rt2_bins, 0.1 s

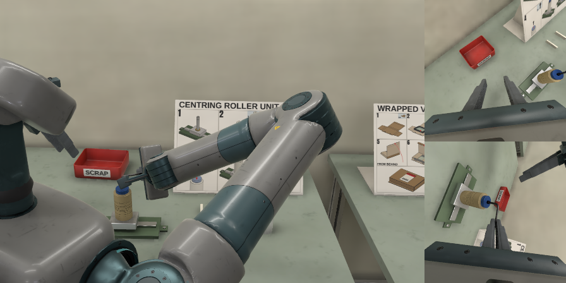R 573 174 993, 54 68 -50, 31 38 87, 4. L 548 423 1008, 48 -5 -88, -9 -100 0, 50. Base. Camera -300 -517 1625, 79 43 -43, 49 -87 3

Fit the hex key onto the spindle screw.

0 128 128 129 127 126 129 255 128 128 128 128 128 128 155 128 128 128
